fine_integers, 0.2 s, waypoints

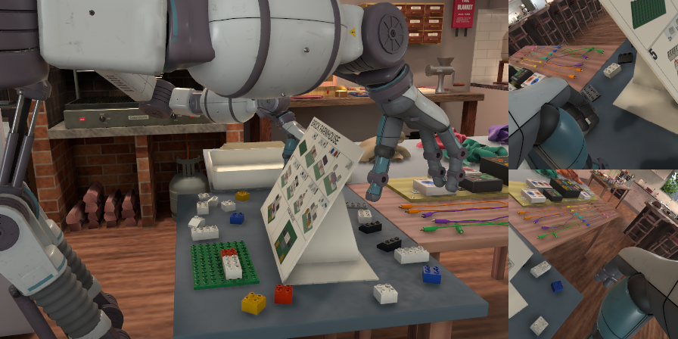R 505 -611 1013, 1 0 -100, 100 -1 1, 119, tips 21 -14 152, 30 130 154, 6 130 155. L 674 8 849, -11 -7 -99, -64 77 1, 56, tips 21 -19 153, 34 -96 155, 10 -96 155. Base. Camera -4 -1130 1224, 40 88 -26, 91 -42 -2
50472,-61119,101308,22260,22086,38,11900,2134,-1357,15191,2994,12959,15360,577,13027,15451,67367,798,84871,10261,-28318,495,5648,2140,-1939,15324,3410,-9648,15479,962,-9604,15452,0,0,0

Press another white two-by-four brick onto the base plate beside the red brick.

50472,-61140,101272,22264,22089,50,11900,2124,-1353,15192,2996,12954,15362,572,13022,15453,72077,-1423,84413,13481,-27052,817,5613,2140,-1976,15326,3410,-9607,15477,960,-9555,15445,-3,3,0
